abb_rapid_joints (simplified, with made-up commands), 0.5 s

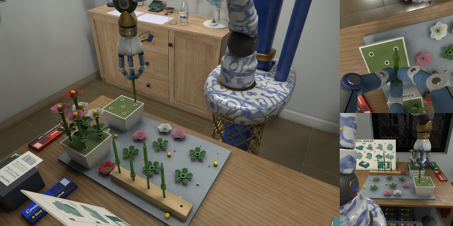R joints 7 20 -42 106 15 59 -103, 372 -284 1003, 0 -1 -100, 68 74 -1, 4, tips 0 -10 146, 9 5 146, -9 5 146. Torso joints 522. Base. Camera 968 263 1426, -67 -44 -60, -54 84 -1
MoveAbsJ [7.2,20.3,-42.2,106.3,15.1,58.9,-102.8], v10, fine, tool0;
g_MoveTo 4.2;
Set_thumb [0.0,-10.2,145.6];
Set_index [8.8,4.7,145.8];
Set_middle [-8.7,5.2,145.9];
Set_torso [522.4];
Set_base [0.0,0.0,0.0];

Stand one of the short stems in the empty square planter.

MoveAbsJ [8.1,21.6,-41.6,107.0,16.1,57.2,-103.9], v30, fine, tool0;
g_MoveTo 0.0;
Set_thumb [0.0,-3.2,142.6];
Set_index [0.3,0.2,140.8];
Set_middle [-0.2,0.2,140.9];
